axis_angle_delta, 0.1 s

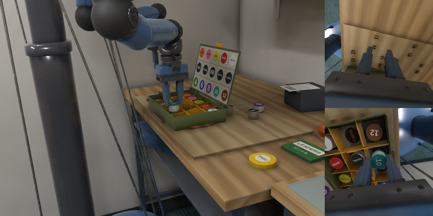R 237 -32 82, 0 0 -100, -100 -2 0, 34. L 309 325 136, 0 0 -100, 100 6 0, 29. Base. Camera -80 -958 376, 27 91 -31, 95 -31 -6

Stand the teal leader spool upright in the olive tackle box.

right position: 0.0 0.0 -0.6; gripper: 0.1
left position: 0.0 0.0 0.0
base: 0.0 0.0 0.0
